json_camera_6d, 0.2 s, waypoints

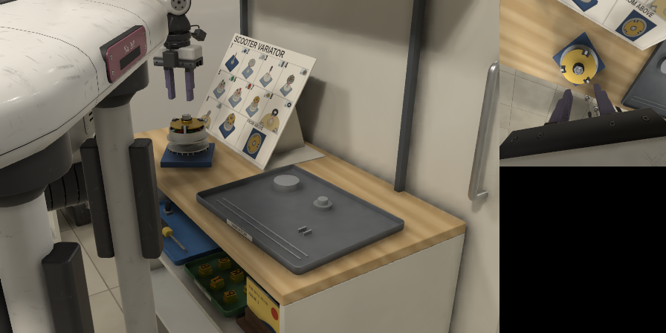R -170 -177 1347, 2 92 40, 92 13 -36, 40. Base. Camera 558, -1 -92 -40
{"arm": {"position": [-0.170, -0.177, 1.347], "rotation": [0.380, -0.375, 0.845, 0.925, 0.132, -0.357], "gripper": 0.040}, "base": [0.000, 0.000, 0.000]}

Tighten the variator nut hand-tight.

{"arm": {"position": [-0.182, -0.193, 1.294], "rotation": [0.377, -0.373, 0.848, 0.926, 0.131, -0.354], "gripper": 0.040}, "base": [0.000, 0.000, 0.000]}
